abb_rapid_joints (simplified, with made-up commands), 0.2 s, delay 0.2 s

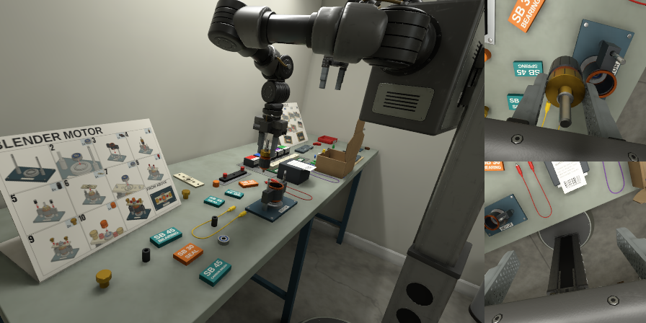R joints 142 11 -119 128 -46 30 -154, 376 -94 429, 0 0 -100, 0 -100 0, 110. L joints 93 24 -112 119 -70 -8 104, 428 167 183, 1 0 -100, -98 -19 -1, 40. Torso joints 917. Base. Camera -153 878 447, 66 -68 -32, -68 -72 11
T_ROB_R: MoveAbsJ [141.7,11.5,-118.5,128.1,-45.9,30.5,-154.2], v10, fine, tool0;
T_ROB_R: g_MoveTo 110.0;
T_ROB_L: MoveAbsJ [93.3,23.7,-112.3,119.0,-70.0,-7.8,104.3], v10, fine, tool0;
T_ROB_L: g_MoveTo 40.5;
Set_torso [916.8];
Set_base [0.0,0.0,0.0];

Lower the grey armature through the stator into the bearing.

T_ROB_R: MoveAbsJ [141.9,11.6,-118.5,128.0,-46.0,30.9,-154.4], v10, fine, tool0;
T_ROB_L: MoveAbsJ [93.3,23.2,-116.9,133.7,-68.8,-15.2,117.8], v300, fine, tool0;
T_ROB_L: g_MoveTo 30.5;
Set_torso [914.1];
